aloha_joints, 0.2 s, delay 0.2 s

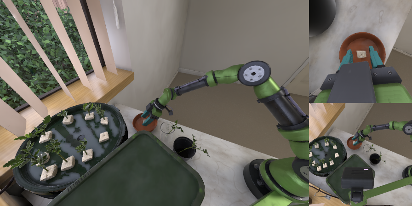R joints -13 52 26 82 14 31 -80, 465 380 746, 11 61 -79, 98 -18 0, 52. Camera 58 471 1253, 69 -26 -67, -35 -94 0
[-0.224, 0.906, 0.452, 1.428, 0.246, 0.548, -1.400, 0.55]

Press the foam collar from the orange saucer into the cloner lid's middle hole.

[-0.223, 0.910, 0.454, 1.430, 0.247, 0.541, -1.401, 0.51]
